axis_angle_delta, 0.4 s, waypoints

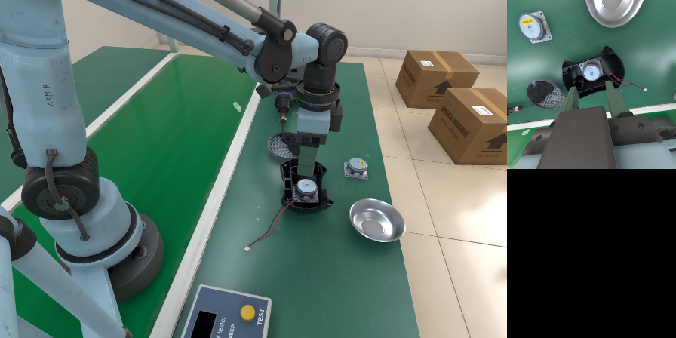R 373 -62 105, 0 0 -100, -70 -71 0, 52. Camera 67 -346 458, 40 61 -68, 83 -55 -1

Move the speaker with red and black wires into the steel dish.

position: 0.4 -0.8 -2.3; rotation: 0.00 0.00 -1.00 11.1
